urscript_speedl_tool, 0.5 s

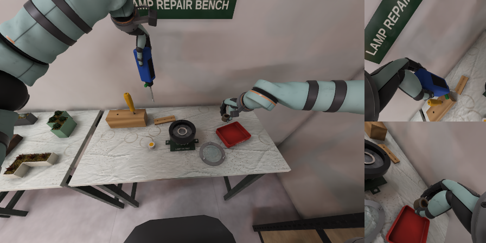R 190 384 375, 0 100 0, -29 0 96, 25, tips 13 19 105, 18 56 105, 3 57 105. L -121 177 436, -2 100 -2, -6 -2 -100, 36, tips 4 -13 103, 18 -59 105, 5 -64 105. Base. Head -4 40. Camera 536, 1 74 67, 100 -1 0

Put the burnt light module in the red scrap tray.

speedl(in_tool([-0.141, -0.015, 0.123, 0.00, 0.01, 0.23]), a=5) # right
rq_move(224) # right
set_thumb([0.000, 0.000, 0.000]) # right
set_index([0.000, 0.000, 0.000]) # right
set_middle([0.000, 0.000, 0.000]) # right
speedl(in_tool([0.001, 0.000, 0.000, 0.00, 0.00, 0.00]), a=5) # left
rq_move(190) # left
set_thumb([0.000, 0.000, 0.000]) # left
set_index([0.000, 0.000, 0.000]) # left
set_middle([0.000, 0.000, 0.000]) # left
set_base([0.000, 0.000, 0.000])
set_head([0.00, 0.00])
